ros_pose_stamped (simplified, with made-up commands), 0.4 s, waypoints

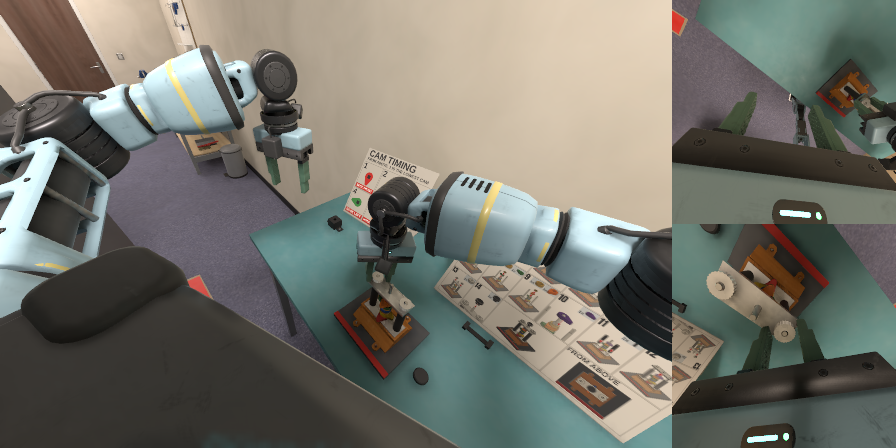R 424 99 166, -1 0 -100, -44 90 1, 34. L 449 343 334, 0 0 -100, 1 -100 0, 70. Base. Camera 94 39 597, 68 35 -65, 46 -89 0
right_pose: {position: {x: 0.4236, y: 0.0985, z: 0.1658}, orientation: {x: 0.227, y: -0.974, z: -0.002, w: 0.005}}
right_gripper: {position: 0.0339}
left_pose: {position: {x: 0.4487, y: 0.3427, z: 0.3344}, orientation: {x: 1.000, y: 0.004, z: 0.001, w: 0.002}}
left_gripper: {position: 0.0698}
base: {forward: 0.0000, left: 0.0000, turn_left: 0.000}

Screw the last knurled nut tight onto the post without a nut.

right_pose: {position: {x: 0.4232, y: 0.0986, z: 0.1656}, orientation: {x: 0.444, y: -0.896, z: -0.002, w: 0.001}}
right_gripper: {position: 0.0192}
left_pose: {position: {x: 0.4488, y: 0.3427, z: 0.3343}, orientation: {x: 1.000, y: 0.004, z: 0.001, w: 0.002}}
base: {forward: 0.0002, left: 0.0000, turn_left: 0.000}
